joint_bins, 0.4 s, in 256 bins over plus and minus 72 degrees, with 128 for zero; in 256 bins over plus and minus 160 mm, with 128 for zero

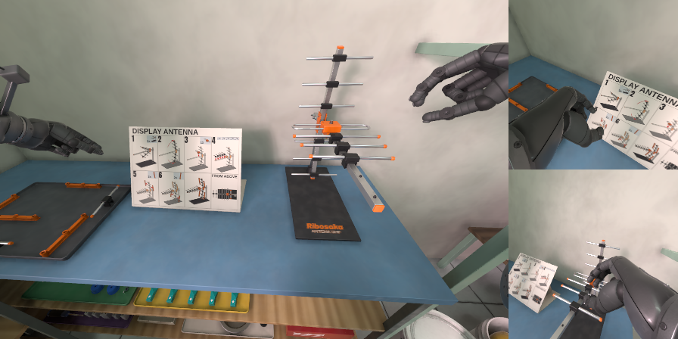R joints 76 33 3 107 73 -99 34, 488 -220 423, 26 64 -72, 86 18 47, 24, tips 15 28 124, 24 66 125, 6 66 125, -10 40 66, -22 39 59. L joints 72 86 -36 95 79 -72 72, 512 511 282, 43 -47 -77, -65 -75 10, 18, tips 16 -24 124, 15 -70 125, 6 -43 74, -10 -41 66, -21 -39 59. Torso joints 214. Base. Head 9 29. Camera 144 15 516, 80 13 -58, 15 -99 -2

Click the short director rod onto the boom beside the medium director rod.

128 128 128 128 128 128 128 63 128 128 128 128 128 128 128 128 128 128 128 128 128 128 128 118 136 123 113 127 147 122 48 128 128 128 128 128 128 128 128 128 128 128 128 128 128 128 128 128 128 128 128 128
